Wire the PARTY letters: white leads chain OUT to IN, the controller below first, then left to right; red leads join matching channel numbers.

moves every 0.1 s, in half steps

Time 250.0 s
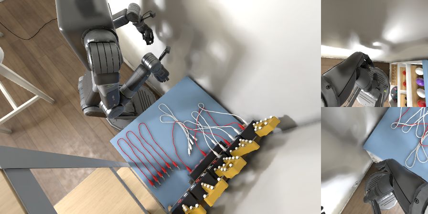C570 R506708385483572567569558456096t515488623i521606624m504606625r487607622l472604602e443697320 L490711433522577440468447421008t518469606i518437608m507456574r490459566l479461560e401696450

E386500
E365500
E348501
E335501
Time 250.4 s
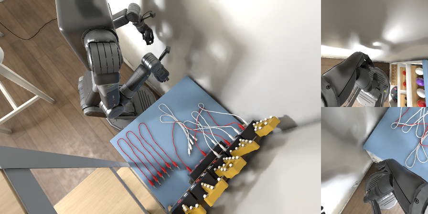C570 R506708385483572567569558456096t515488623i521606624m504606625r487607622l472604602e443697320 L490711433522577440468447421008t518469606i518437608m507456574r490459566l479461560e401696450

E328501
E327501
E331500
E340500
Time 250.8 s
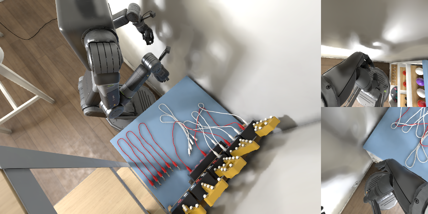C570 R506708385483572567569558456096t515488623i521606624m504606625r487607622l472604602e443697320 L490711433522577440468447421008t518469606i518437608m507456574r490459566l479461560e401696450

E355500
E375501
E399501
E426501
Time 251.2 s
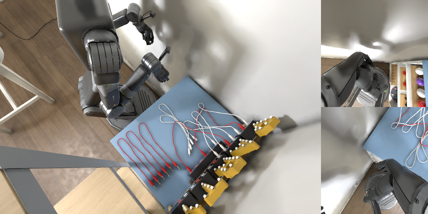C570 R506708385483572567569558456096t515488623i521606624m504606625r487607622l472604602e443697320 L490711433522577440468447421008t518469606i518437608m507456574r490459566l479461560e401696450

E455500
hold
hold
hold
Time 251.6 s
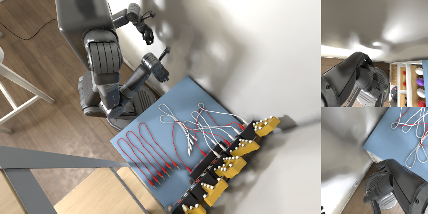C570 R506708385483572567569558456096t515488623i521606624m504606625r487607622l472604602e443697320 L490711433522577440468447421008t518469606i518437608m507456574r490459566l479461560e401696450

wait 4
Ri499500500m500496500
Ri498500500m500476497r500484501l500495502
Ri496500500m501449480r500456492l502471507
Ri495500500m502445456r502438465l506442491
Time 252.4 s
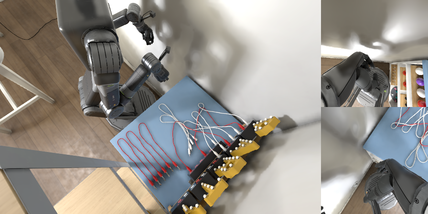C570 R506708385483572568569558456089t515488623i519606624m504579621r487587622l472595606e443697320 L490711433522577440468447421008t518469606i518437608m507456574r490459566l479461560e401696450

Rm502466457r503452448l507442463
Rm501488473r502479458l505467455
Rl501493467
Rm500499495r500500495l500500489
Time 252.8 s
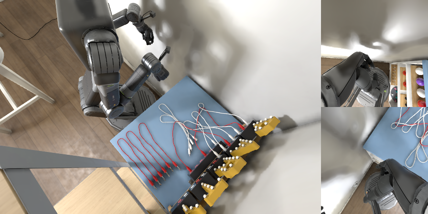C570 R506708385483572567569558456071t515488623i515604624m506544578r490540571l478539565e443697320 L490711433522577440468447421008t518469606i518437608m507456574r490459566l479461560e401696450

Rt500501500i500498500r500500496l500500495
R500502500497494500500t500507501i500493501e515498483
R500506500496486498500t500512501i500488500e534496463
R497514500490470498500t500514500i500492499
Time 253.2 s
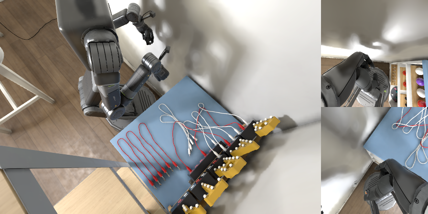C570 R506708385481573566570557458063t515492624i515596627m506544575r490540567l478539560e446697316 L490711433522577440468447421008t518469606i518437608m507456574r490459566l479461560e401696450

R496520501486456497500t500513495
R493526498482444495500t500512488i500494490
R493528496482438495500t500512484i500489483e562488461
R495530491480436497500t501509487i501489484
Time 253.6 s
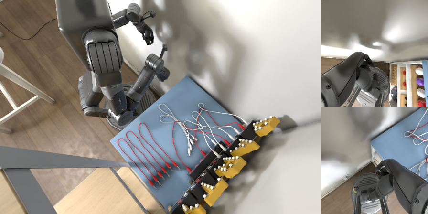C570 R503713384464580549583551477039t516510616i515585621m506544575r490540567l478539560e457696309 L490711433522577440468447421008t518469606i518437608m507456574r490459566l479461560e401696450

R496528487480436497500t501511493i501490491
R498528483480436497500t501510498i501490498
R501526477482436498500t501511499i501489499
R505526473480436499500t501508500i501495500
